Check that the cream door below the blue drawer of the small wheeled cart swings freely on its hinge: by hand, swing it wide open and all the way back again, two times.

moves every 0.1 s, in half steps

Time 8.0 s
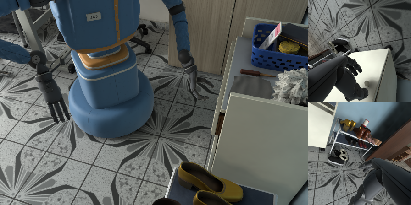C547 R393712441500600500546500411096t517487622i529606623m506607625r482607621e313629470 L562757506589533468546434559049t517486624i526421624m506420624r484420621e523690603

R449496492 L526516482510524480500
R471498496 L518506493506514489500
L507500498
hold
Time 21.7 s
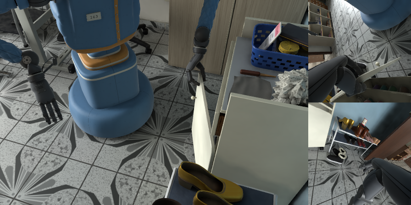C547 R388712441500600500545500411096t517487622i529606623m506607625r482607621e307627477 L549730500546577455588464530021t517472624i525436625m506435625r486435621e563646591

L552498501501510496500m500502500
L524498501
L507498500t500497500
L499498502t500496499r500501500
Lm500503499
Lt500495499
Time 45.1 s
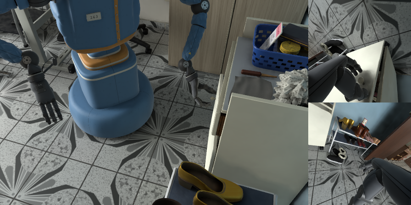C547 R388712441500600500545500411096t517487622i529606623m506607625r482607621e307628477 L566762501591528468541428556050t516486624i526421625m506420624r484420620e550672576

L548496493500514500500
L535496494499510502500
L521496498500506500500
L508498499
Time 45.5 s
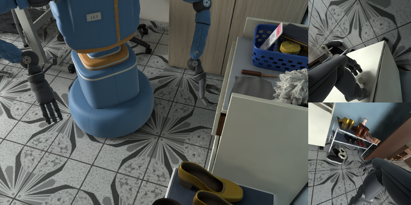C547 R388712441500600500545500411096t517487622i529606623m506607625r482607621e307627477 L574762499588528461546428552050t516486624i526421625m506420624r484420620e552669576

hold
L493494502
L477488510t500499500
L454482521
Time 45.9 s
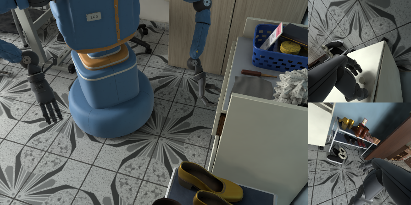C547 R388712441500600500545500411096t517487622i529606623m506607625r482607621e307627477 L572761500588528461546428552050t517486624i526421625m506420624r484420620e552669577

L431472528
L418464533
L415458534
L424460528e502496511
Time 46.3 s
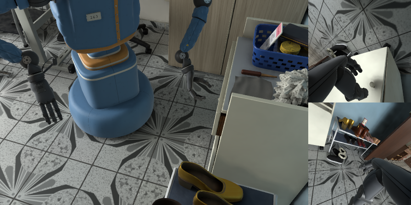C547 R388712441500600500545500411096t517487622i529606623m506607625r482607621e307627477 L555754507588528461546428552049t517486624i526421625m506420624r484420620e553668583

L443468520
L466478512498500499500
L485490506
hold
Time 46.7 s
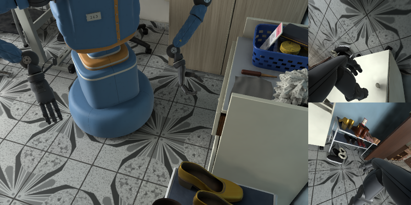C547 R388712441500600500545500411096t517487622i529606623m506607625r482607621e308627477 L547749510588528461546428552049t517486624i526421625m506420624r484420620e553667584

hold
hold
hold
hold
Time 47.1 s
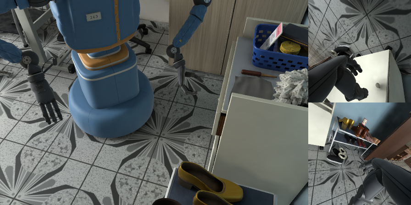C547 R388712441500600500545500411096t517487622i529606623m506607625r482607621e308627477 L547749510588527461546428552049t517486624i526421625m506420624r484420620e553667584

hold
hold
hold
hold
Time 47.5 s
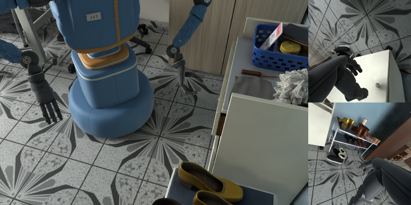C547 R388712441500600500545500411096t517487622i529606623m506607625r482607621e308627477 L547749510588527461546428552049t517486624i526421625m506420624r484420620e553667584

done
